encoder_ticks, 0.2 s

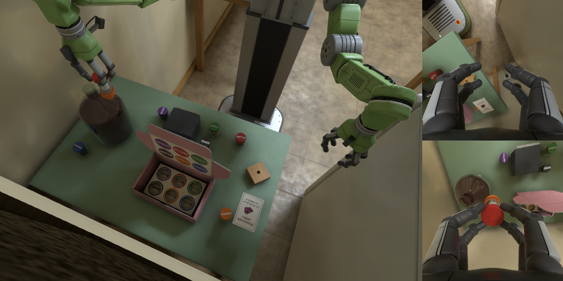R joints 23 28 67 18 119 150 11, 577 -405 373, -1 1 -100, 10 100 1, 25, tips 19 -20 146, 18 21 147, -18 20 147, -18 -19 146. L joints 19 -5 49 73 107 162 -33, 478 332 236, 0 0 -100, 52 85 0, 40, tips 18 28 146, 18 -28 146, -18 -28 147, -18 28 147. Torso joints 813. Base. Camera 933 77 924, -45 -16 -88, -36 93 2
2309,2363,2811,2255,3402,3751,2177,25,19,-20,146,18,21,147,-18,20,147,-18,-19,146,2261,1994,2611,2881,3268,3894,1675,40,18,28,146,18,-28,146,-18,-28,147,-18,28,147,813,0,0,2048

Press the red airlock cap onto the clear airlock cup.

2358,2483,2723,2219,3416,3731,2144,24,18,-19,146,17,19,147,-19,19,146,-20,-17,146,2261,1993,2612,2880,3267,3894,1675,40,18,28,146,18,-28,146,-18,-28,147,-18,28,147,813,0,0,2048
